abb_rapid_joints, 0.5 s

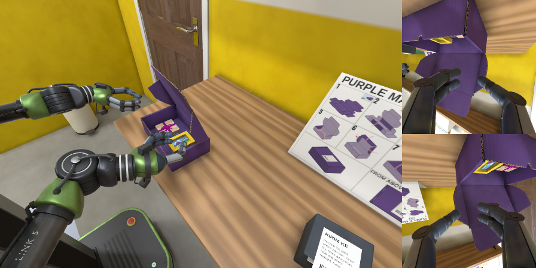R joints -47 -40 130 -75 -69 -18, 404 -119 979, 89 33 -33, -34 94 0, 30, tips 0 -24 145, 12 23 146, -12 23 146. L joints -5 -44 130 -55 -18 -45, 413 158 971, 80 -50 -32, 53 85 -1, 30, tips 0 24 145, 12 -23 146, -12 -23 146. Torso joints 661. Base. Camera 247 -448 1371, 42 56 -71, 78 -63 -3
T_ROB_R: MoveAbsJ [-46.7,-39.6,129.5,-75.1,-68.7,-17.8], vmax, fine, tool0;
T_ROB_R: g_MoveTo 30.0;
T_ROB_R: Set_thumb [0.0,-24.2,145.2];
T_ROB_R: Set_index [11.5,22.9,146.4];
T_ROB_R: Set_middle [-11.5,22.9,146.3];
T_ROB_L: MoveAbsJ [-5.3,-43.7,129.6,-54.9,-17.6,-44.6], vmax, fine, tool0;
T_ROB_L: g_MoveTo 30.1;
T_ROB_L: Set_thumb [0.0,24.2,144.9];
T_ROB_L: Set_index [11.5,-22.8,146.4];
T_ROB_L: Set_middle [-11.5,-23.1,146.3];
Set_torso [661.0];
Set_base [0.0,0.0,0.0];

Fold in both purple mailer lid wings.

T_ROB_R: MoveAbsJ [-15.6,-36.6,136.9,-42.9,-40.9,-62.6], vmax, fine, tool0;
T_ROB_R: g_MoveTo 30.1;
T_ROB_R: Set_index [11.5,22.6,146.2];
T_ROB_R: Set_middle [-11.5,22.3,146.3];
T_ROB_L: MoveAbsJ [2.3,-32.2,135.0,-11.0,-33.2,-96.6], vmax, fine, tool0;
T_ROB_L: g_MoveTo 29.9;
T_ROB_L: Set_thumb [0.0,24.7,144.8];
T_ROB_L: Set_index [11.5,-22.9,146.4];
T_ROB_L: Set_middle [-11.5,-22.5,146.2];
Set_base [-0.1,-0.1,0.0];
